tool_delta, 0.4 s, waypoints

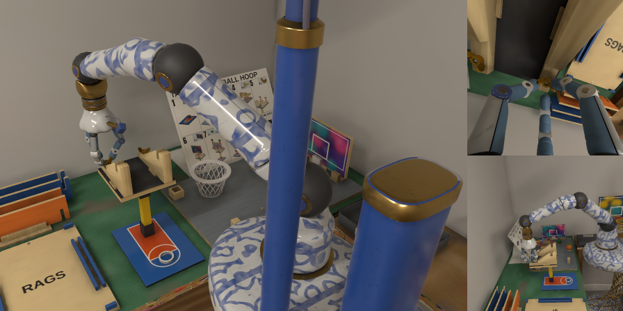R -341 630 1002, 1 100 0, -91 0 -41, 23, tips 0 -19 147, 18 9 147, -17 9 147. Base. Camera 1657, 1 53 85, 100 -1 0

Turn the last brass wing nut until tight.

R500492500500500599498t500501500i499500500m500500500 B500500500
